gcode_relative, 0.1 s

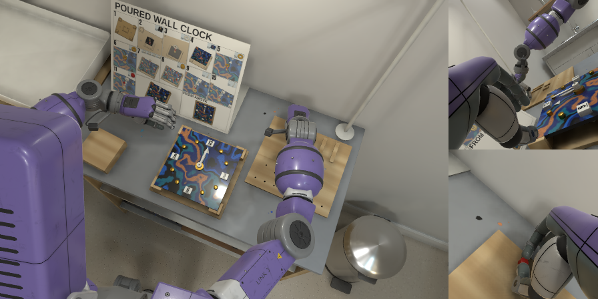R 697 -298 7, 5 1 -100, 100 6 5, 1, tips 18 34 106, 19 57 108, 7 44 71, -10 40 63. L 554 56 90, 7 -64 -77, -9 76 -64, 30, tips 15 -24 124, 21 -70 126, 4 -69 126, -12 -70 122. Base. Camera 152 -238 1033, 37 11 -92, 28 -96 0

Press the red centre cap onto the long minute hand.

T1 G91 G1 X0.0 Y0.0 Z6.2 A0.0 B0.0 C0.0 S0.0
T1 M100 (middle) 0.0 0.0 -1.2
